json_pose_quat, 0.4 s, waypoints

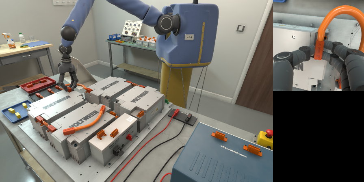R 348 -957 18, 13 -10 -99, -75 64 -17, 13, tips 0 -17 176, 15 19 178, -15 17 177. Base. Camera 1341 -595 538, -86 10 -50, 11 99 0
{"arm": {"position": [0.348, -0.957, 0.018], "rotation": [0.039, -0.418, 0.905, -0.074], "gripper": 0.013, "thumb": [0.000, -0.017, 0.176], "index": [0.015, 0.019, 0.178], "middle": [-0.015, 0.017, 0.177]}, "base": [0.000, 0.000, 0.000]}

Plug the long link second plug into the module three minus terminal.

{"arm": {"position": [0.347, -0.957, 0.015], "rotation": [0.041, -0.423, 0.902, -0.081], "gripper": 0.000, "thumb": [0.000, 0.006, 0.165], "index": [0.015, 0.002, 0.171], "middle": [-0.015, 0.002, 0.171]}}
